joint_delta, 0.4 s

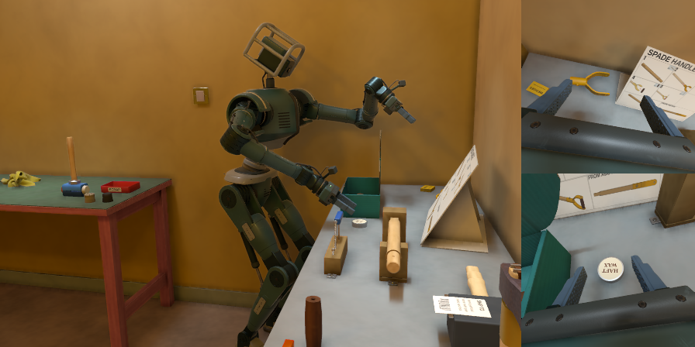R joints 70 65 -110 116 -8 -37 -86, 498 -236 66, 80 24 -56, 29 -96 0, 73. L joints 75 30 -52 103 36 -100 -117, 595 167 348, 74 10 -67, 21 -97 9, 110. Torso joints 357. Base. Camera 1123 -1811 533, -53 83 -19, 85 53 -3

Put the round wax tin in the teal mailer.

R435435524405439517559496 B500500500
